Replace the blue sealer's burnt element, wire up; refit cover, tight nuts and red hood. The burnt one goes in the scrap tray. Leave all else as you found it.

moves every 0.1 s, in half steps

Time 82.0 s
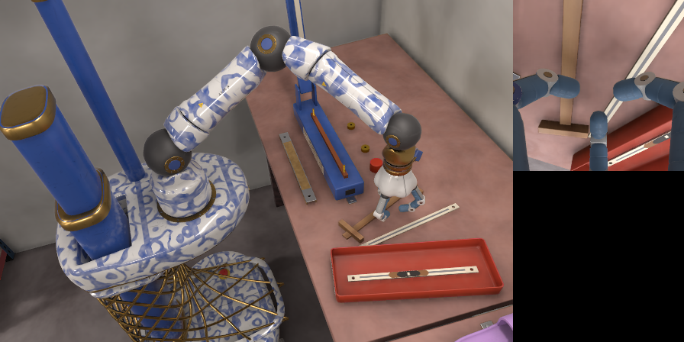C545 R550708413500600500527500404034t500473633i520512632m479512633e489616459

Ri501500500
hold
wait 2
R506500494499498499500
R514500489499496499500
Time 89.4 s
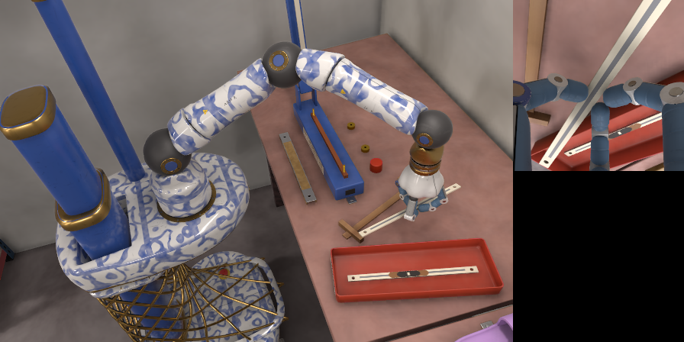C545 R561700407499600500545500411014t500480633i511507630m491507631e495620449

R491422517501468504500
R484442527501468504500e481472512
R477468539501468504500
R469488555504468504500
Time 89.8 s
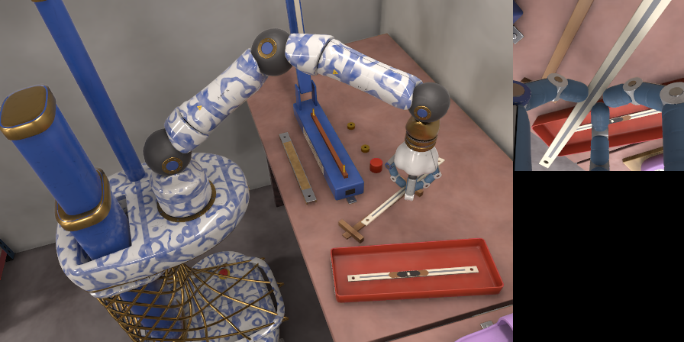C545 R557690414496600501565503424014t500481633i511507630m491507631e490614452

R462496570504466504500
R455500580501464504500
R453500584501464504500
R453500584503464506500e457472545
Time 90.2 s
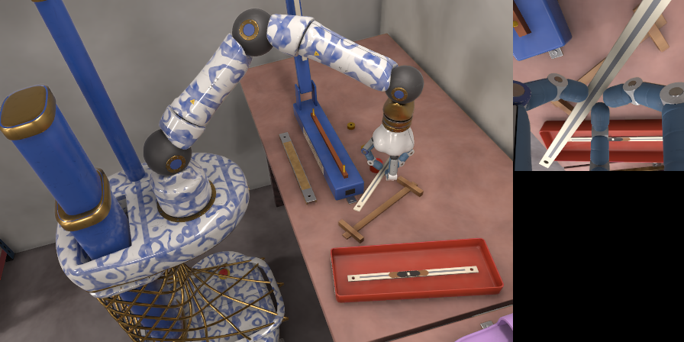C545 R548690431494600501582506444014t500480633i511507630m491507631e481606460

R452500583503462506500e458476540
R453500584503462506500
R452498583503464506500
R455498583503464506500
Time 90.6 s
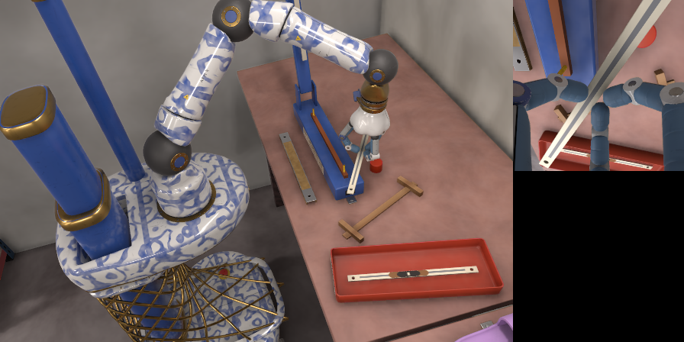C545 R538690448490600501594510469014t500481633i511507630m491507631e471600468

R453498584503464506500
R453500584503462506500
R453500581503462506500e460488525
R455500580503464506500
